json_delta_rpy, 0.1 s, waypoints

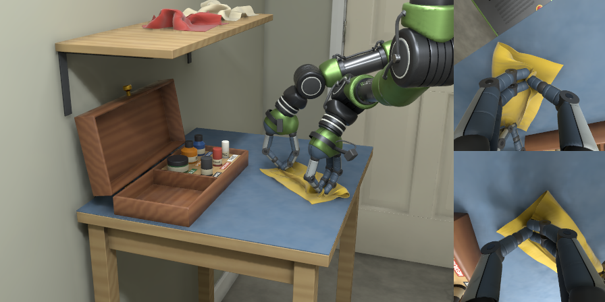R 400 -126 21, -4 3 -100, -99 -14 4, 0, tips 0 -4 141, 12 5 144, -12 6 145. L 275 0 21, 6 -7 -100, 58 82 -2, 0, tips 0 5 141, 12 -8 145, -12 -7 144. Base. Camera 92 1270 559, 30 -90 -33, -95 -31 0

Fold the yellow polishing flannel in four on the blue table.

{"right": {"position": {"x": 4.6, "y": 2.1, "z": 0.3}, "rotation": {"roll": 0.0, "pitch": -0.1, "yaw": -0.2}, "grip": 0.29, "thumb": {"thumb_x": 0.0, "thumb_y": -26.0, "thumb_z": 4.1}, "index": {"index_x": 0.0, "index_y": 24.7, "index_z": 3.1}, "middle": {"middle_x": 0.0, "middle_y": 21.6, "middle_z": 2.0}}, "left": {"position": {"x": 2.1, "y": 4.8, "z": 0.1}, "rotation": {"roll": 0.5, "pitch": 0.1, "yaw": -0.3}, "grip": 0.31, "thumb": {"thumb_x": 0.0, "thumb_y": 25.0, "thumb_z": 4.1}, "index": {"index_x": 0.0, "index_y": -20.4, "index_z": 2.0}, "middle": {"middle_x": 0.0, "middle_y": -21.9, "middle_z": 2.1}}}
